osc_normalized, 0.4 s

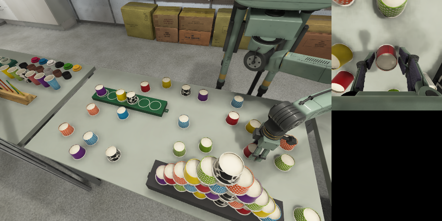R 657 45 860, 0 0 -100, 100 -1 0, 62. Base. Camera 1037 -183 1517, -57 -25 -78, -33 94 -7

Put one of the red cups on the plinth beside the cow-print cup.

[0.000, 0.000, -0.013, 0.000, 0.000, 0.000, -0.03, 0.000, 0.000, 0.000]
